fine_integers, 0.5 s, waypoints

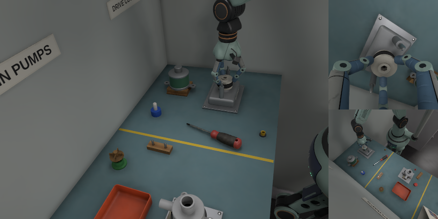R 377 -180 972, 0 0 -100, 100 -2 0, 49, tips 0 -30 146, 28 18 146, -30 17 146. Base. Camera 241 622 1473, 36 -70 -62, -92 -37 -11
37696,-18021,97235,22382,22001,-5,4934,0,-3033,14590,2811,1773,14616,-2992,1707,14628,0,0,0

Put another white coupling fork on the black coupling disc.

37704,-18024,96734,22381,21998,-4,3033,0,-1156,13807,200,549,13470,-297,273,13427,-22,69,-2
